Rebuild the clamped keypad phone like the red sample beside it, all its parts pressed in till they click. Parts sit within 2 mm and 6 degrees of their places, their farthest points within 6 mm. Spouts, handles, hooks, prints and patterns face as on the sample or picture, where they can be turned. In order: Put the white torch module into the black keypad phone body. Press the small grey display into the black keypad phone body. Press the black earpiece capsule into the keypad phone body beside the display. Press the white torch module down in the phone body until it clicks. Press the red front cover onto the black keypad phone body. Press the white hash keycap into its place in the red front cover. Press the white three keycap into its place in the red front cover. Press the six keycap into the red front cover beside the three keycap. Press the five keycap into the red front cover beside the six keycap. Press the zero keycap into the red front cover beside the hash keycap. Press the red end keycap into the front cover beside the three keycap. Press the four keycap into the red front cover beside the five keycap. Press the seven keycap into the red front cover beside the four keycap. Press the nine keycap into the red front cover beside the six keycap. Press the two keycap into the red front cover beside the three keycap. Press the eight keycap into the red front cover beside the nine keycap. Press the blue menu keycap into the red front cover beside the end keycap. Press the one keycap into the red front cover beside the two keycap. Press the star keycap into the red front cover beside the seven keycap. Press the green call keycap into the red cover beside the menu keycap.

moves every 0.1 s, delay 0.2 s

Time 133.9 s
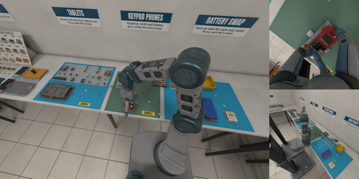C554 R487658338500600500599500487000t500493657i598500655m500507658r391500650e538553306

R500505500
R500505500
R500505500
R500507500
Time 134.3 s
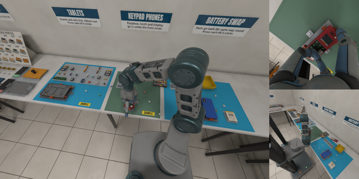C554 R487660338500600500599500487000t500493657i598500655m500507658r391500650e537553307

R500511500
R500512500
hold
hold
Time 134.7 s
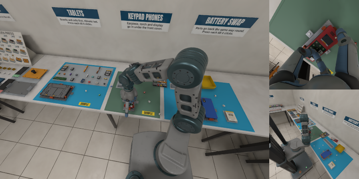C553 R487661339500600501599500486000t500493657i598500655m500507658r391500650e536554308

R500506500
R500500500m500471479
R500499500t500514491i506500497m500478485r496500497
Rt500503497i517500490m500493495r494500496
Rt500495500i521500487m500504499r488500490
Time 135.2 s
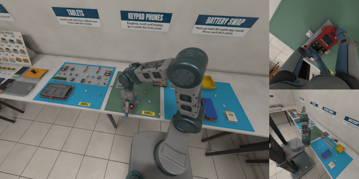C554 R487661338500600500599500486000t500493657i598500655m500507658r391500650e537554307

Rt500495500i518500487m500506500
Ri512500490r491500492
Ri507500494
R500499500m500503501
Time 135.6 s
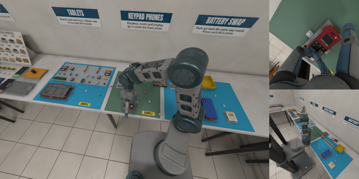C554 R487661338500600500599500487001t500489657i617500644m500510657r381500643e537553307

R500498500m500503501
R500495500m500501501
R502492500500501500500t500496500m500504500
R511490501500503500500m500503500
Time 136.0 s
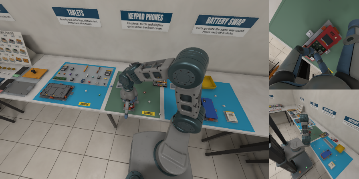C554 R487660338500600500599500487006t500487657i624500638m500513657r376500639e537553307

R522490503500506500500
R536492504500508500500
R547495505500509500500
R552498506500509500500
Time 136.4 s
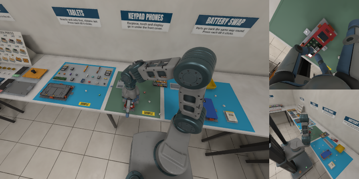C554 R492656339500600500598500482013t500484657i624500638m500516657r376500638e542552305

R552500506499510499500
R551500505499510499500
R551500505500510499500
R552500505500509500500
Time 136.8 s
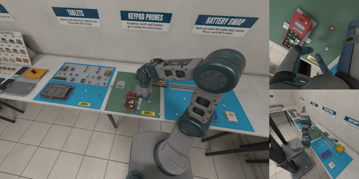C554 R515655342500600500594500467014t500484657i624500638m500516658r376500638e558549298

R552500506500509500500
R551500507500510499500
R551500506500510499500
R551500506500509499500
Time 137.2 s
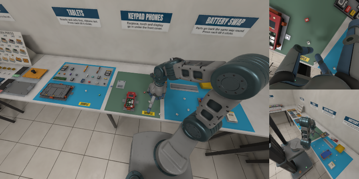C554 R535655344499600500589501455014t500484657i624500638m500516658r376500638e566549293

R551500506500509500500
R551500506500510500500e517503495
R551500506500510499500
R552502505500509499500
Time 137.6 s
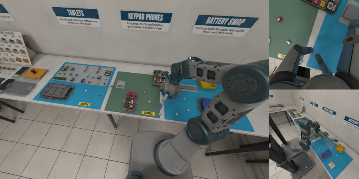C554 R557655347499600500582500443014t500484657i624500638m500516658r376500638e572549290

R550505506500509499500
R546511505500510500500
R539516504501510500500
R527518503501507499500
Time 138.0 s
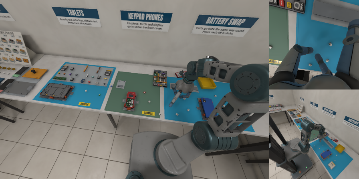C554 R579656350500600499573500432014t500484657i624500638m500516658r376500638e579550290

R515516502500504499500
R506509501
R502503501
hold
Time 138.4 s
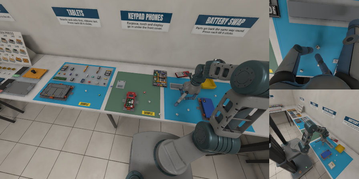C554 R591663351500600499566500425014t500484657i624500638m500516658r376500638e583553296

hold
R505506502
R509512503501499500500
R507511502
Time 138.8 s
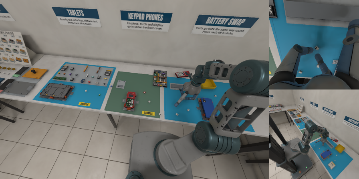C554 R592664351500600500565500424014t500484657i624500638m500516658r376500638e584553297

R503507500
hold
R500501500
hold
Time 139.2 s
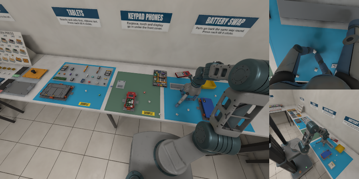C554 R595668352500600500566500425014t500484657i624500638m500516658r376500638e585554300

Rt500504500m500495500
hold
Rt500504500m500495500
Rt500504500m500495500
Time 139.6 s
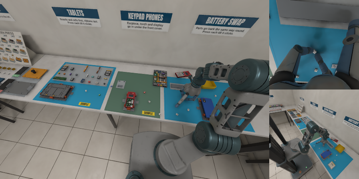C554 R595668352500600500566500425008t500486657i624500638m500513658r376500638e585554300

Rt500504500m500495500
Rt500504500m500495500
Rt500505500
Rt500504498i499500501m500493496
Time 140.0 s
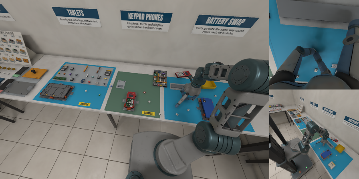C554 R595668352500600500566500425000t500490657i624500638m500509658r376500638e585554300

Rt500511493i494500505m500482488r503500503
Rt500518488i493500506m500471480r506500505
Rt500520488i493500506m500470479r507500506
R500498500i493500505r507500505
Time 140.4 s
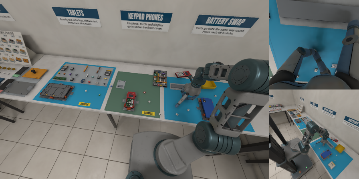C554 R595668352500600500566500425000t500492657i621500640m500507657r378500640e585554300

R500495500i493500505m500470478r507500505
R494486499500498500500i493500505r507500505
R483473497500495500500i493500505r507500505
R469469494500493500500i493500505r507500505
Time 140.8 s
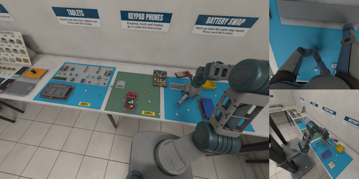C554 R595667352500600500566500425000t500493657i613500647m500507658r386500646e585554299

R456476492499492500500i493500504r507500504
R449487491499491500500i493500504r507500504
R447495491499491500500
R447499490499491500500i495500503r505500503
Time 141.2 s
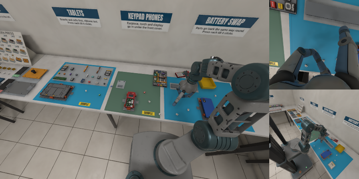C554 R580656349500600500574500433000t500493657i605500652m500507658r395500652e580550290

R447501490500491500500
R446501491500490501500
R446500491500490501500
R447500491499491501500
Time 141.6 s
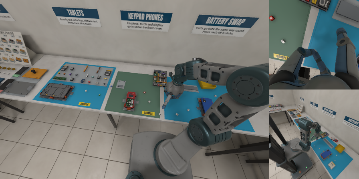C554 R557655345501600501582500443000t500493657i600500655m500507658r400500655e573548288

R447500490499491500500
R447500490500491500500
R447500490500490501500
R447500490500490501500
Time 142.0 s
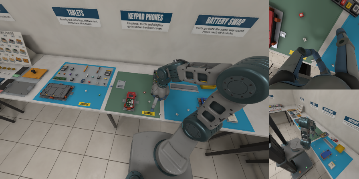C554 R534655341501600500590499456000t500493657i599500656m500507658r400500655e567548291

R447500491500491501500
R446500491500491501500e474506515
R447501490500490500500
R451502490500491500500
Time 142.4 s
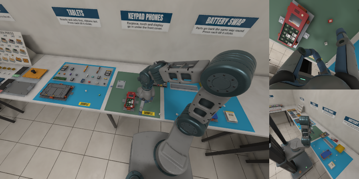C554 R511655336500600500595500469000t500493657i599500656m500507658r400500655e557548297

R454504492500491501500
R465506494500492501500
R479507496500494501500
R490506498
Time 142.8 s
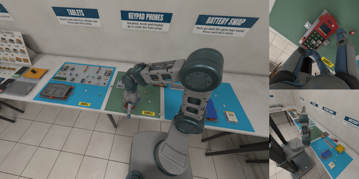C554 R491657332501600500598499482000t500493657i599500656m500507658r400500655e544551302

hold
R500500500
hold
hold
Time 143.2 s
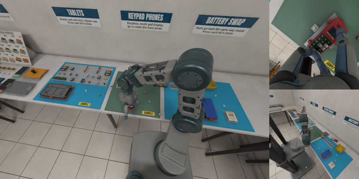C554 R486658331500600500599500486000t500493657i599500656m500507658r400500655e539552304

hold
R500502500
R500505500
R500506500
R500505500
R500505500
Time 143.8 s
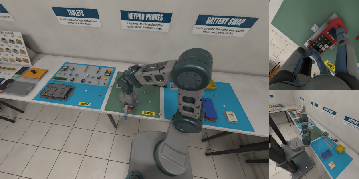C554 R486659331500600500599500486000t500493657i599500656m500507658r400500655e538552304

R500506500
R500509500
R500512500
hold
